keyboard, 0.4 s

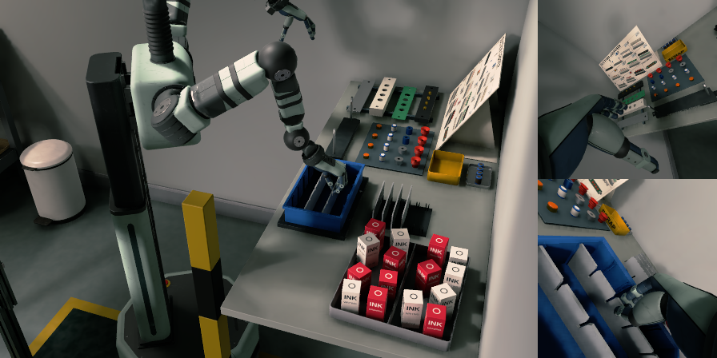R 156 1015 1368, 7 100 2, 99 -6 -15, 0, tips 13 33 104, 17 45 106, 4 44 104, -10 40 102. L 64 732 1780, 0 100 0, -99 0 -16, 81, tips 13 10 103, 18 -89 104, 3 -89 105, -11 -90 102. Base. Camera 1076, -2 58 81, 100 3 0

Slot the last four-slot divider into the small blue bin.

R> z4 thumb -1 -19 7 index 1 15 5 middle 0 4 1 ring -1 6 2
